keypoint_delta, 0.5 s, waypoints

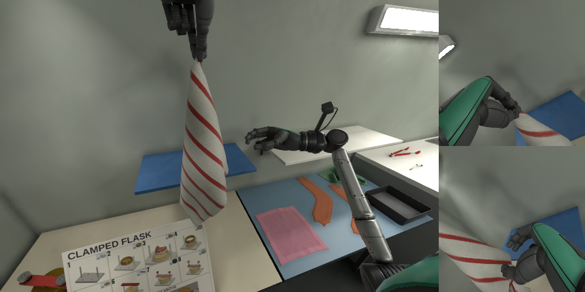R 102 217 420, -91 16 -37, -38 -1 93, 32, tips 15 23 124, 23 70 125, 6 71 125, -10 40 66, -21 39 60. L -40 -16 370, -3 92 39, 30 38 -88, 0, tips 14 -40 125, 23 -44 123, 6 -49 126, -10 -43 56, -22 -42 51. Base. Head -17 28. Camera 1537, 0 48 88, 100 0 0

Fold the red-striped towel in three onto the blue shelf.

R500500500502500496498500504t500500500i500500499m500500500r500500500l501500500 L500500500t506460477i494515492m497521486r500500500l501501501 B500500500
